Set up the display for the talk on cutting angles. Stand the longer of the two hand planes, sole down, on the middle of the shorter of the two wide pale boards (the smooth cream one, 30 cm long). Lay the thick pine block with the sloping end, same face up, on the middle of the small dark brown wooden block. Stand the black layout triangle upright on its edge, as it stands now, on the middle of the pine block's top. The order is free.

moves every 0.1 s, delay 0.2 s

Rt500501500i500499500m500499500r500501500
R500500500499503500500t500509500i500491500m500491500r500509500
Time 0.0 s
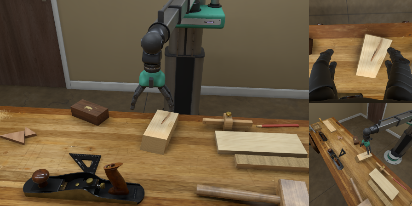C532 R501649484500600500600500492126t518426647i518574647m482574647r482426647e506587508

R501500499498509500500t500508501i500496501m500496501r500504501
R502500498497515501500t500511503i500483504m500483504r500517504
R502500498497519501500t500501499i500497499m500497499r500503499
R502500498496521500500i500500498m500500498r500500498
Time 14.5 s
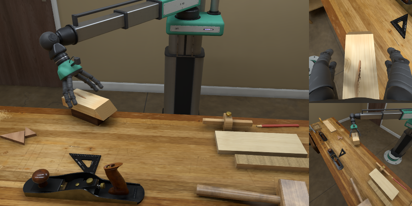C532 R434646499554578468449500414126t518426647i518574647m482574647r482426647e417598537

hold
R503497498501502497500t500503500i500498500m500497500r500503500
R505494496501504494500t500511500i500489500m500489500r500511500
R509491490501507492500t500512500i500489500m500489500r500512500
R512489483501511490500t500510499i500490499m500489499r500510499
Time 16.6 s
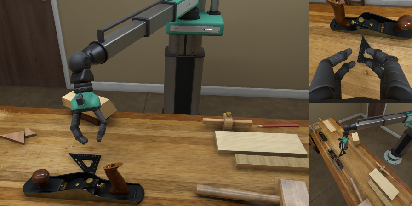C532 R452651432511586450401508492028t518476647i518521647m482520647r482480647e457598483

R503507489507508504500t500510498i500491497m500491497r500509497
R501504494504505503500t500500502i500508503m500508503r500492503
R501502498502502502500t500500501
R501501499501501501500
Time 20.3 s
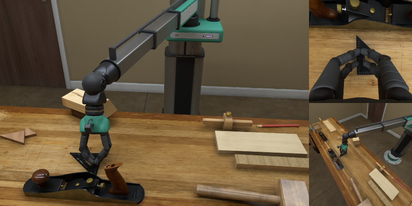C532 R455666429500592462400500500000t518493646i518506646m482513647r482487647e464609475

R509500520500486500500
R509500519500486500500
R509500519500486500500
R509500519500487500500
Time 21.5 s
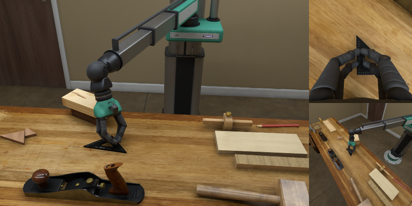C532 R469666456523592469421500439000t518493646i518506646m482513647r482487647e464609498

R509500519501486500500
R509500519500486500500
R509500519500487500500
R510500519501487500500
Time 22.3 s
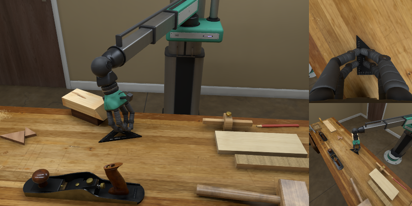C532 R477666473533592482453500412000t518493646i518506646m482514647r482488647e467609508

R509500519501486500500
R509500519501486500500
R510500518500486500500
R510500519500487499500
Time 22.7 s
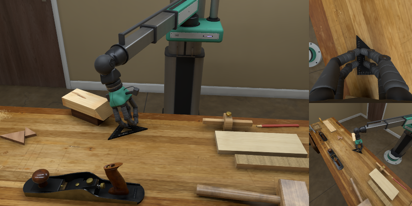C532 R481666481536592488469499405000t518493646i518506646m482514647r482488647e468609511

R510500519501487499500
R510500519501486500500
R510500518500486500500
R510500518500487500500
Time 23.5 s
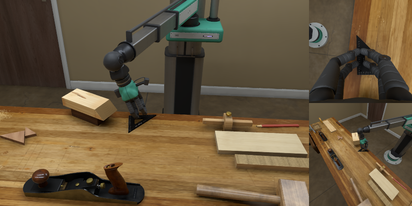C532 R489666498538592503511499401000t518493646i518506646m482514647r482488647e475609518

R510500518500487500500
R509500516500488500500
R507500513501491500500
R505500509501494500500
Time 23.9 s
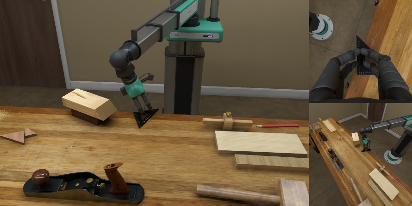C532 R493666506536593511531499405000t518493646i518506646m482514647r482488647e480609522

R502500504
hold
R500500500
hold
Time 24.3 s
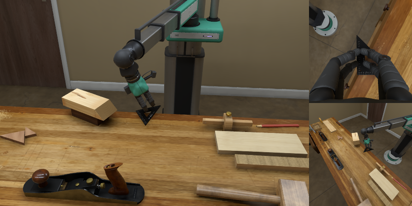C532 R495666510535592515540500408000t518493646i518506646m482514647r482488647e483609524

hold
Rt500500499i500498499m500493498r500506498
Rt500496501i500503500m500497499r500502499
Rt500491501i500509501m500503500r500496500
Rt500490501i500511501m500504500r500495500
R500500500500500500500m500505500r500494500
Ri500505500
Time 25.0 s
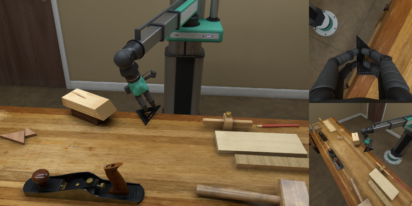C532 R495666511535592515540500408012t518485647i518513647m482515647r482485647e483609524

Rr500499500
R500500499
hold
hold
Rm500499500
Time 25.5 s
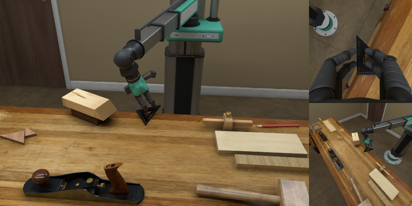C532 R495666510535592515540500408020t518482647i518518647m482518647r482482647e483609524

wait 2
R500498500
R500494500e499494500
R500490500e499490500
R500491500e500491500
hold
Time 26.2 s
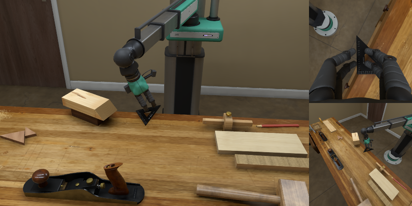C532 R495663510535592515540500408020t518482647i518518647m482518647r482482647e483607524

hold
R500500500
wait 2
R500501501498502501500t500494500i500506500m500507500r500493500
R500502502495505502500t500490500i500510500m500510500r500490500
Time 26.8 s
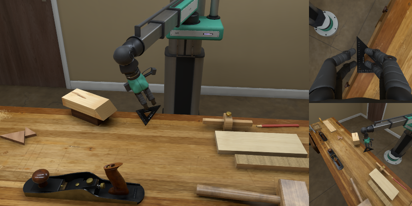C532 R495663510535592515540500408020t518482647i518518647m482518647r482482647e483606524

R500503504492508503500
R500503505490510504500
R500503505488511505500
R500502505487512505500
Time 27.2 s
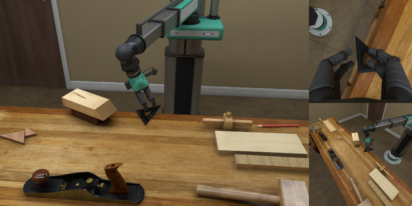C532 R495664511533594504532493406038t518473647i518527647m482526647r482473647e484606530

R500500505487512505500
R500498505488512505500
R501496505488512505500
R501495505488512505500
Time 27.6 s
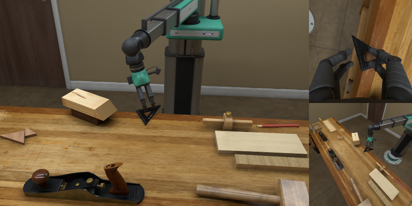C532 R495664513524595481516477404040t518472647i518528647m482528647r482472647e489606545

R501493505487512505500
R501492505487512505500
R501490505488512505500
R501489504488512505500
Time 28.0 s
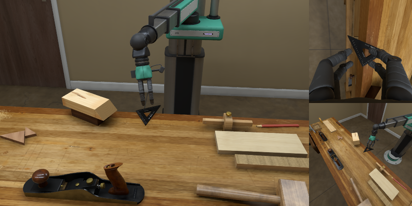C532 R495661514510590457499457410040t518472647i518528647m482528647r482472647e498606563

R501487504487512505500
R501486505487512505500
R501484505488512505500
R501483504488512505500
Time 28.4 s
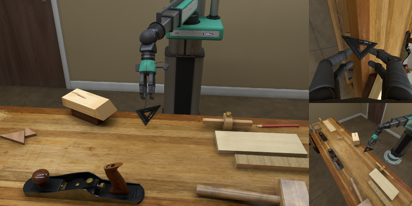C532 R495656515497582443488443419040t518472647i518528647m482528647r482472647e504606573

R502483503488511505500
R501483503489510505500
R501487503492508503500
R501491502495505502500
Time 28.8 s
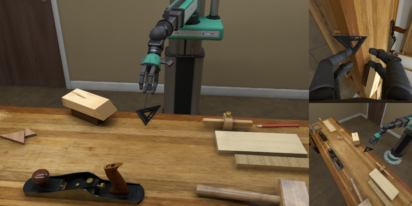C532 R495648517478568430479427435040t518472647i518528647m482528647r482472647e516606584

hold
R500498500499501500500
hold
hold
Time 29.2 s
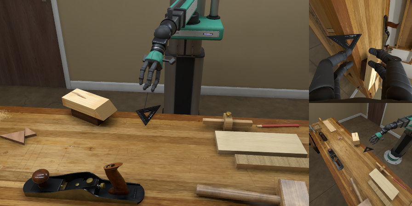C532 R495645517474564428478423440040t518472647i518528647m482528647r482472647e518606585

R500501500
R500504500e500504500
R500511500e500511500
R500519500e500518499
R500525500e499522498
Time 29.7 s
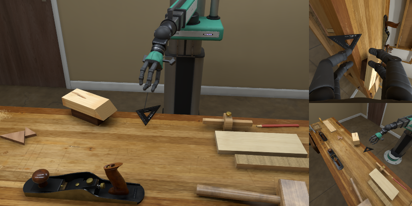C532 R495647517474564428477423440040t518472647i518528647m482528647r482472647e518608586

R500528500e499522497
R500528500e499522497
R500526500e499521499
R500525500e500521499
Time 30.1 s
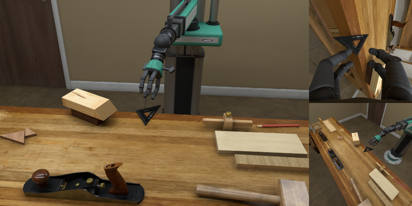C532 R495657517474565429477424439040t518472647i518528647m482528647r482472647e518615585

R500525500e500521499
R500524500e500522500
R500519500e501522502
R500511500e501513502
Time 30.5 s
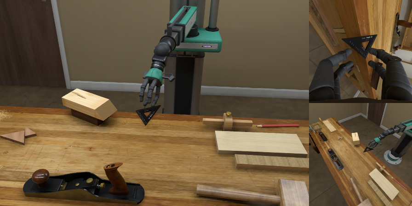C532 R495668517474565429477424439040t518472647i518528647m482528647r482472647e518628585

hold
hold
R503499492
R506500483
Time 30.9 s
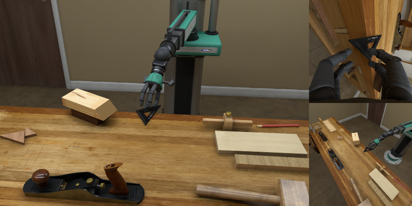C532 R495671517474564428477423440040t518472647i518528647m482528647r482472647e518631585

R507500481
R507500484
R504500491
R501500497
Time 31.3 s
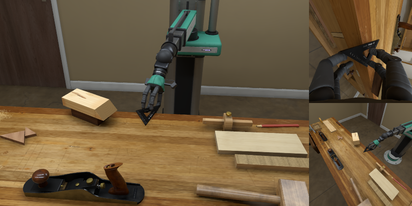C532 R498671510474564428477423440040t518472647i518528647m482528647r482472647e520631579

hold
hold
Rt500505500i500495500m500495500r500505500
Rm500494500r500506500
Rt500505500i500495500r500506500
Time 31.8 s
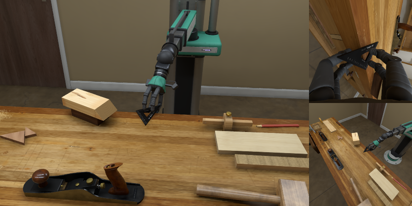C532 R498671509474564428477423440038t518473647i518527647m482527647r482473647e520631578

Rt500505500i500495500m500494500r500506500
Rt500505500i500495500m500494500r500506500
Rt500505500i500495500m500494500r500506500
Rt500505500i500495500m500494500r500506500
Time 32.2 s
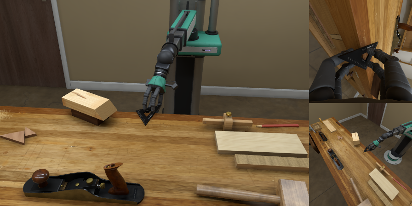C532 R498671509474564428477423440025t518480647i518521647m482519647r482481647e520631578

Rt500505500i500495500m500494500r500506500
Rt500505500i500495500m500494500r500506500
Rt500500499i500494500m500499500r500506500
Rt500499500i500499500r500506500
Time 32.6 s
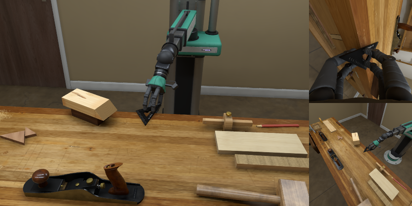C532 R498671509474564428478423440016t518485647i518516647m482515647r482487647e520631578

Ri500500499m500500499r500506500
Rt500505499i500494498m500493498r500505498
Rt500510496i500485494m500485494r500511494
Rt500514494i500478491m500478490r500517490
Ri500477490m500477490r500519489
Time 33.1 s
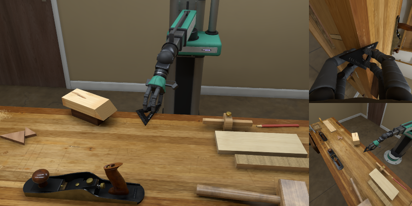C532 R498671510474564428477423440015t518485647i518515647m482514647r482492648e521631578

Rm500477489r500519489
Rt500507497i500478490
Rm500479490
Ri500478490
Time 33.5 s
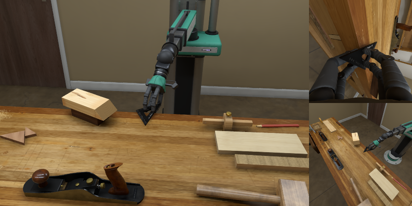C532 R498670509474563427478422441008t518490644i518514647m482513647r482493646e521631578

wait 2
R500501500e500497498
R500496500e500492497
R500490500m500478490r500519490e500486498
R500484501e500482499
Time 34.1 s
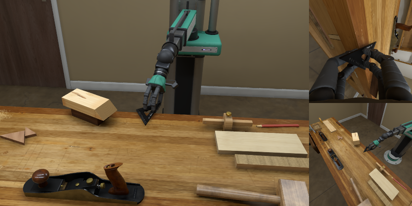C532 R498668509473563427478422441006t518490644i518512646m482512646r482493646e521630578

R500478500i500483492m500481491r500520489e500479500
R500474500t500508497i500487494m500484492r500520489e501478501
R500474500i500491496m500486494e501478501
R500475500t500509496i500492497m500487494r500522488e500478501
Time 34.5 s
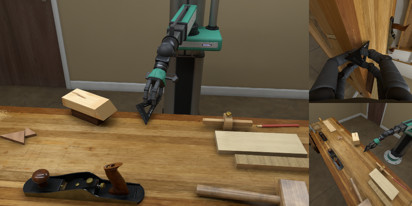C532 R498661509473563427478422441000t518489645i518505643m482507644r482492647e521623578

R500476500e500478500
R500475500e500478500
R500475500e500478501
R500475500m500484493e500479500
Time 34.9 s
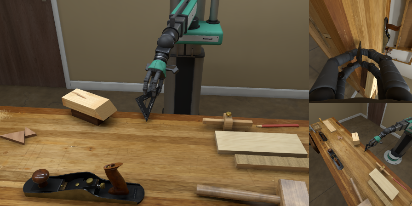C532 R498650509473563427478422441000t518490645i518506644m482508645r482493646e521613578

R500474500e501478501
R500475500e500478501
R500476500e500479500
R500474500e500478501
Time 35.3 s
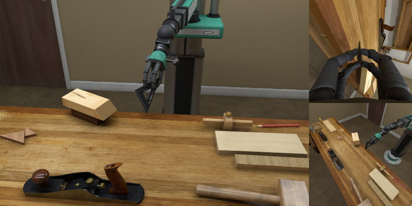C532 R498640509473563427478422441000t518490645i518506644m482509645r482493646e521603578

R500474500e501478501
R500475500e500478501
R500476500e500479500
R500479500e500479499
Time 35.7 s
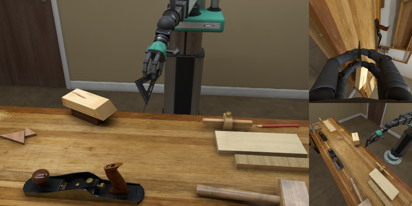C532 R498629509473563427478422441000t518490645i518506644m482509645r482493646e521591578

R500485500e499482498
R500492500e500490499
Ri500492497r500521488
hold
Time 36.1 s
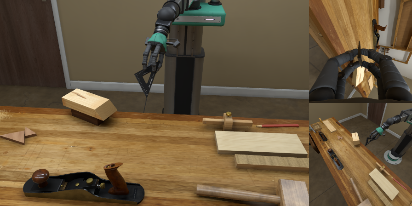C532 R498623509474564428477423440000t518490645i518506644m482509645r482493646e520583578

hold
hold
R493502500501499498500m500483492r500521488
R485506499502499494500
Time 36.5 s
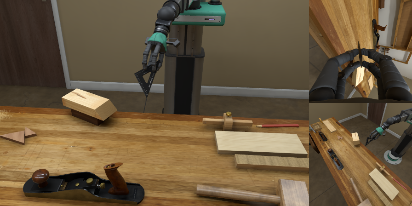C532 R498623509474564428477423440000t518490645i518507645m482509646r482494646e520583578

R475509498503499490500
R469511497504499487500
R464512498505498485500
R461511497505498483500
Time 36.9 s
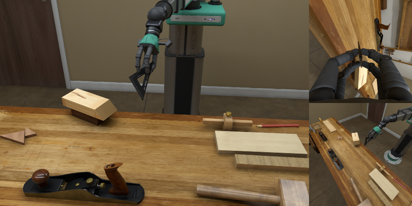C532 R490626509482569430470429437000t518490645i518507645m482509646r482494646e512583576

R459509497505498483500
R459507497506498483500
R459505497506498483500
R459503497506498483500
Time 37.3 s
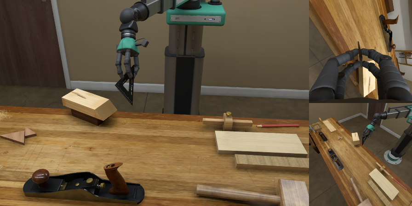C532 R472631507506577437454446430000t518490645i518507645m482509646r482494646e480583568

R459501497506498483500r500521487
R459499497506498484500t500508496
R459497497506498484500r500521488
R459495497506499483500r500520488
